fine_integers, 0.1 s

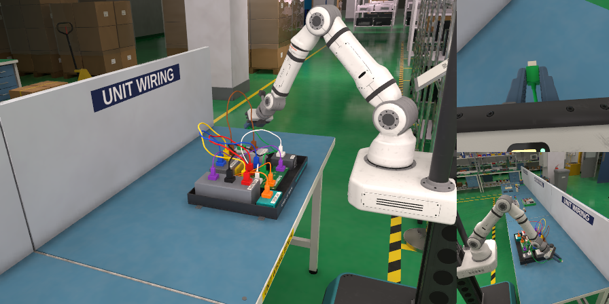R 660 -234 102, 66 -39 -64, -63 -75 -20, 18. Base. Camera 64 1320 636, 38 -85 -37, -92 -40 -4
65972,-23414,10228,25368,-10529,12757,1787,0,0,0

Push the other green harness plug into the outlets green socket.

65497,-21563,16510,26299,-14066,11765,0,-5,0,0
